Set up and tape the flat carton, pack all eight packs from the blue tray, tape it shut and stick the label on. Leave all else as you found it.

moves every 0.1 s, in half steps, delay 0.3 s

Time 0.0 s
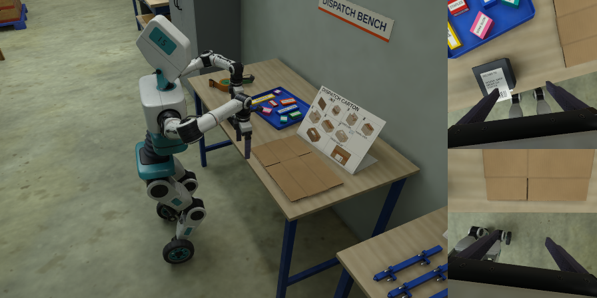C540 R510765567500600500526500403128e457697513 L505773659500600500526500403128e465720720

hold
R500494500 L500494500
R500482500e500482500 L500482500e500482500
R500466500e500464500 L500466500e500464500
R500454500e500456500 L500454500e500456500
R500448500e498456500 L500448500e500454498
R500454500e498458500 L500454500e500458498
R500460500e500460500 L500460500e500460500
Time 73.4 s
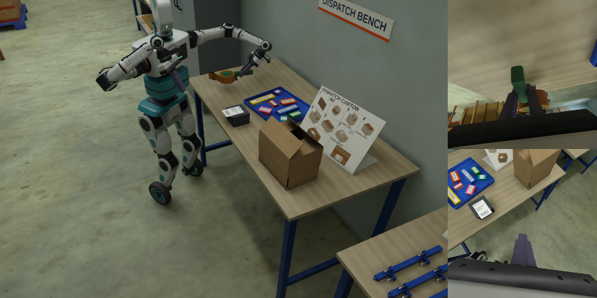C540 R437722633539591485463500407000e349696617 L512785792431572487518500402022e494722836

L526432461480502477500
L538402445472500464500
L539392441468500463500
L540392443468500465500
L541392441468500465500
L541390439470502462500
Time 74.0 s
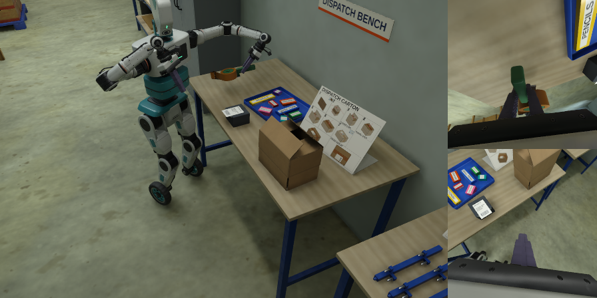C540 R437722633539591485463500407000e349696617 L517773784444580479516485402022e491719840

L541388441469502460500
L541388441468500463500e497482496
L541388441468500463500
L541386441467502461500
L541386441469502460500
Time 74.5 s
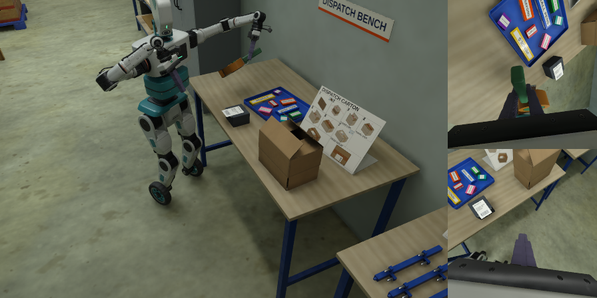C540 R437722633539591485463500407000e349696617 L528743768477586455503454411022e489715841

L539384441470500462500
L539382441468500463500
L539380441467502461500
L538380443467502461500
L528406457475500470500
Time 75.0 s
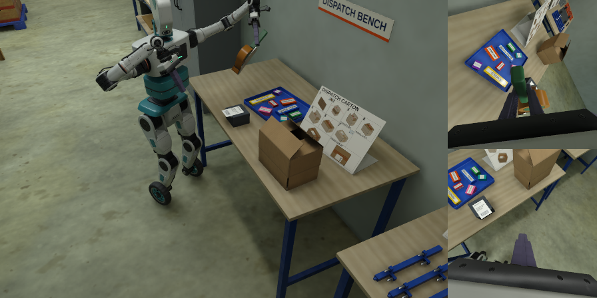C540 R437722633539591485463500407000e349696617 L540712752509573432480435427022e492710838

L513454480488500486500
Le495496507
hold
L498500502496500501500
hold
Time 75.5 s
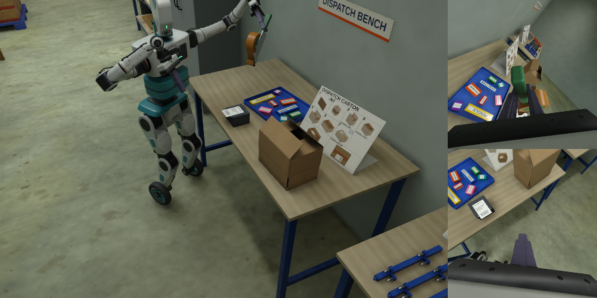C540 R437722633539591485463500407000e349696617 L548687739527551418459430442022e496707833

hold
B497500500
B488500500
B476500500
B465500500
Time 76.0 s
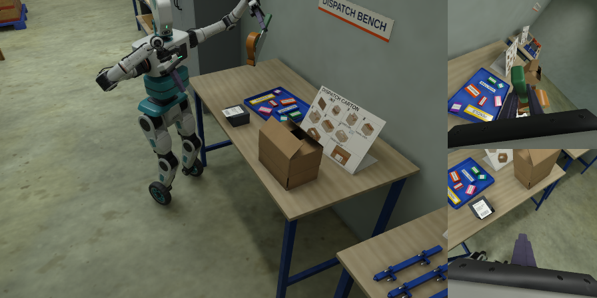C540 R437722633539591485463500407000e349696617 L548687740527550418458429443022e495707834

B455500500
B447500500
B441500500
B438500500
B437500499
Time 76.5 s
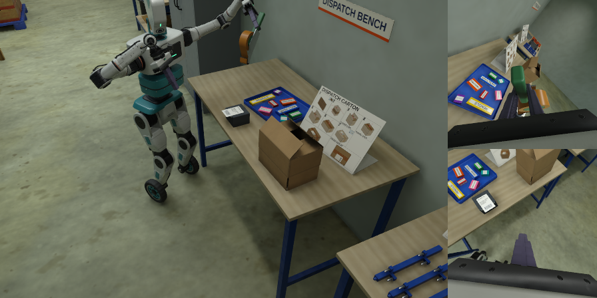C540 R425723641539591485463500407000e337696626 L536687748527550418458429443022e483707842

B439500499
B444500500
B450500500
B458500500
B468500500
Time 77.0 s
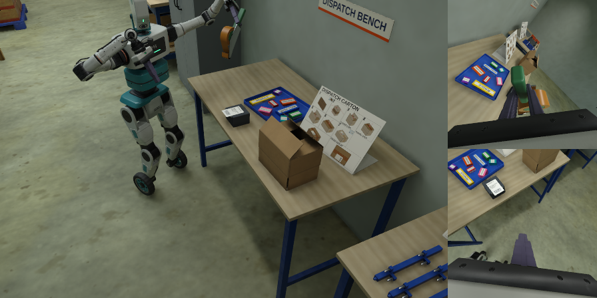C540 R397722662539591485463500407000e310696646 L509687768527550418458429443022e456707862

L502498498 B480500500
B492500500
B501500499
B506500496
B510500493
